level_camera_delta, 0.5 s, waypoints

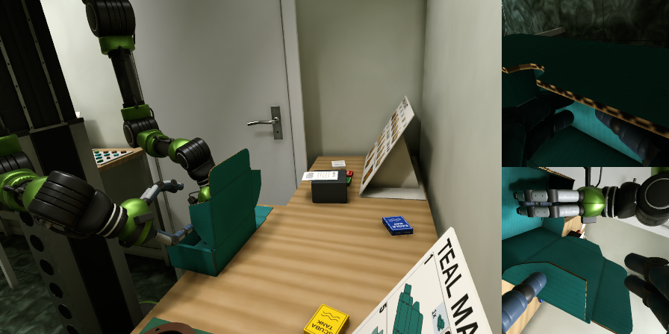R -192 273 602, 56 21 80, -22 -89 39, 76, tips 0 -48 146, 12 46 147, -12 46 147. L -156 420 713, -3 80 -60, 52 52 68, 19, tips 0 18 145, 12 -18 147, -12 -18 147. Base. Camera 1247, -4 31 95, 99 13 0

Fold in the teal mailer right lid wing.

R471514509492503515490t500507500i500494500m500494500 L498470498501500501532t500532504i500500500m500500500 B500500500
